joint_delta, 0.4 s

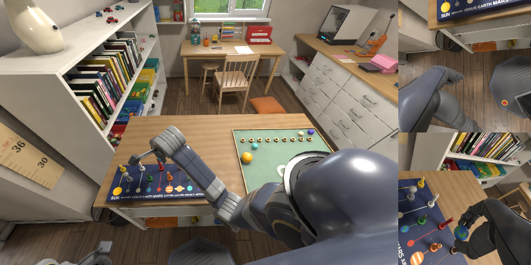R joints -17 23 -11 108 -8 -95 16, 471 -44 206, 0 0 -100, 99 15 0, 25, tips 15 24 124, 24 64 126, 6 65 125, -10 42 58, -21 41 52. L joints 10 -25 0 140 0 -110 0, 187 214 135, -52 -9 -85, -84 -14 53, 96, tips 15 12 123, 21 -106 124, 4 -106 125, -13 -107 122, -28 -104 102. Torso joints 649. Base. Head -26 48. Camera 102 -35 729, 60 -30 -74, -45 -90 0

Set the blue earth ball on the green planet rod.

R455545472372545594484485t500508499i499494498m500498500r499500499l500500500 L500499500501500500500500 B500500500 E500500
